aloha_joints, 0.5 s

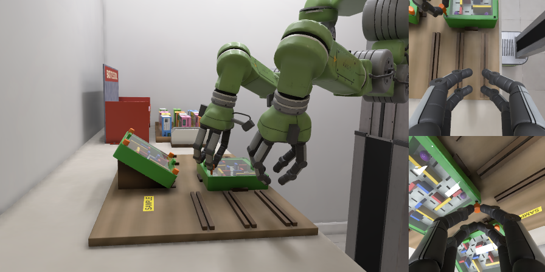R joints -45 43 19 41 120 126 122, 547 185 90, 21 -15 -97, 57 82 0, 8, tips 18 -11 147, 18 13 147, -18 5 145, -18 -5 146. L joints 38 -6 92 14 85 -153 32, 445 377 108, 0 -42 -91, -100 0 -1, 16, tips 18 16 146, 18 -16 146, -18 -16 146, -18 15 147. Torso joints 755. Base. Camera 683 1002 277, -15 -98 -15, -99 15 2
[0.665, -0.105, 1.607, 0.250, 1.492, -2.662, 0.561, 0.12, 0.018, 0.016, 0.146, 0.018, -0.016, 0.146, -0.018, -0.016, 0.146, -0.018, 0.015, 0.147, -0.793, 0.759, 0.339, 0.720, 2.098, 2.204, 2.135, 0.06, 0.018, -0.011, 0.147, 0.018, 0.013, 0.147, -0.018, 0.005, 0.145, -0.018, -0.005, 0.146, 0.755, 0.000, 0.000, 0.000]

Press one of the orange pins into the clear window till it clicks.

[0.665, -0.104, 1.606, 0.250, 1.492, -2.661, 0.561, 0.12, 0.018, 0.016, 0.146, 0.018, -0.016, 0.146, -0.018, -0.016, 0.146, -0.018, 0.015, 0.146, -0.793, 0.758, 0.320, 0.724, 2.115, 2.179, 2.154, 0.00, 0.018, 0.007, 0.138, 0.018, -0.014, 0.133, -0.018, -0.016, 0.133, -0.018, 0.016, 0.133, 0.755, 0.000, 0.000, 0.000]
